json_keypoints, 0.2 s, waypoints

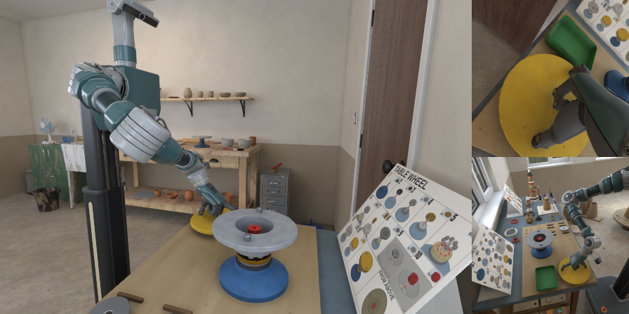R 383 12 30, -15 0 -99, 99 2 -15, 85, tips 16 -6 125, 21 42 64, 3 146 97, -10 38 59, -22 38 54. Base. Camera 701 -738 400, -29 94 -17, 95 30 1
{"arm": {"points": [400.5, 11.9, 148.2, 331.1, 11.1, 37.3, 434.4, 12.9, 21.8], "thumb": [16.4, -5.8, 124.6], "index": [20.6, 41.5, 63.6], "middle": [3.4, 145.9, 97.4], "ring": [-10.2, 37.8, 58.7], "little": [-21.5, 37.7, 54.3]}, "base": [0.0, 0.0, 0.000]}

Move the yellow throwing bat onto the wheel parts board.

{"arm": {"points": [401.1, 11.6, 148.0, 337.9, 9.7, 36.2, 428.6, 12.3, 22.5], "thumb": [12.8, 7.0, 126.6], "index": [20.6, 40.9, 64.4], "ring": [-10.3, 37.7, 59.1], "little": [-20.4, 37.3, 54.8]}, "base": [-0.6, -0.5, 0.000]}
